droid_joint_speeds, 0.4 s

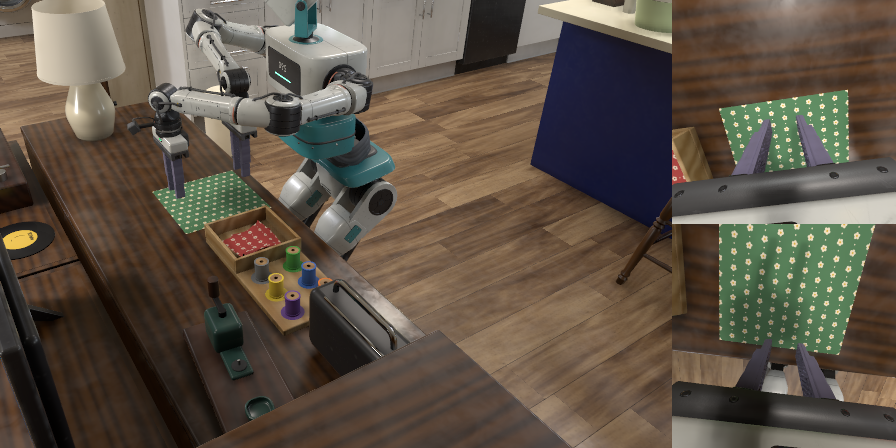R joints 113 -13 -103 80 116 -77 86, 356 140 820, 0 0 -100, 3 -100 0, 40. L joints 98 26 -94 73 97 -92 50, 552 153 813, 0 1 -100, 4 -100 -1, 40. Torso joints 200. Base. Camera 955 1580 1659, -45 -70 -55, -85 52 3

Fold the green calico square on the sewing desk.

[-0.03, -0.06, -0.02, -0.06, 0.00, -0.01, -0.03, 0.69, 0.00, 0.00, 0.00, 0.00, 0.00, 0.00, 0.00, 0.69, 0.000, 0.000, 0.000, 0.000]
